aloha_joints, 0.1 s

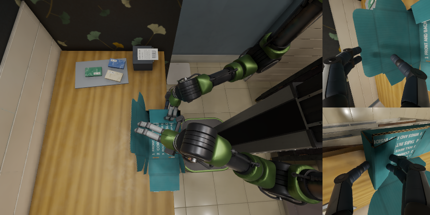R joints -23 -14 107 -23 -88 -62, 410 -95 918, 27 36 -89, -5 93 36, 40, tips 0 -23 146, 12 37 148, -12 30 147. L joints -21 -3 124 2 -107 -5, 512 40 1114, 72 -36 -59, -53 26 -81, 67, tips 0 42 146, 12 -41 147, -12 -41 147. Torso joints 792. Base. Camera 505 143 1675, -8 -33 -94, -100 6 7
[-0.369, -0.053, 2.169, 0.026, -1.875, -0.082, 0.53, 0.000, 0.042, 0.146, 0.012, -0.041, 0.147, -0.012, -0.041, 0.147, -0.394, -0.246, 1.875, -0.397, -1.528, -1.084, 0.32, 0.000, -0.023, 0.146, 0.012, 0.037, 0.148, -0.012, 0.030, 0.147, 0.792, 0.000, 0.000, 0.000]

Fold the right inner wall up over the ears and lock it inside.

[-0.380, 0.052, 2.012, 0.003, -1.886, 0.025, 0.55, 0.000, 0.043, 0.146, 0.012, -0.042, 0.147, -0.012, -0.042, 0.147, -0.397, -0.245, 1.866, -0.400, -1.522, -1.084, 0.20, 0.000, -0.014, 0.144, 0.012, 0.024, 0.146, -0.012, 0.021, 0.146, 0.792, 0.000, 0.000, 0.000]
